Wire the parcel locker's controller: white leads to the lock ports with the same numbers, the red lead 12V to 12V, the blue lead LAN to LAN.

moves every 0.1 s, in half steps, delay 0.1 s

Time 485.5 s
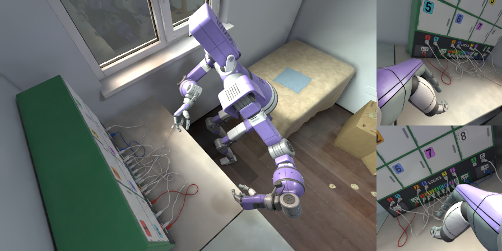C557 R479708384515554417402500482012t515528624i515566625m506544574r490541566e481726485 L540718304465564568589500546012t515473624i515434626m507457574r490460566e603712347

L502500499500500500500 B491487414
B491487412
B491487414
B491487414
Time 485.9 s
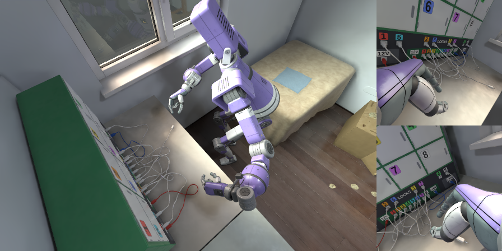C557 R467708419491554416401500511012t515528624i515566625m506544574r490541566e500726518 L503718324486564575598500519012t515473624i515434626m507457574r490460566e573712348

L500500500500500500500 B491487417
L500500500 B492488418
B492488421
B492489425
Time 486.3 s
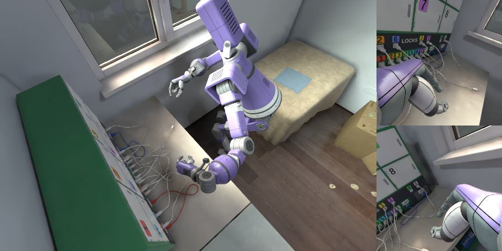C557 R466708449471554421406500534012t515528624i515566625m506544574r490541566e521726538 L478718349504564577600500495012t515473624i515434626m507457574r490460566e552712356

B492489428
B493490433
B494491439
L500500500 B495492446
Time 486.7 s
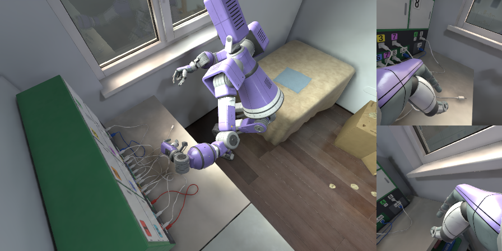C557 R469707472457554427414500551012t515528624i515566625m506544574r490541566e537726548 L464718371518564575597500477012t515473624i515434626m507457574r490460566e539712363

B496492451
B496493457
B496495465
B497496471
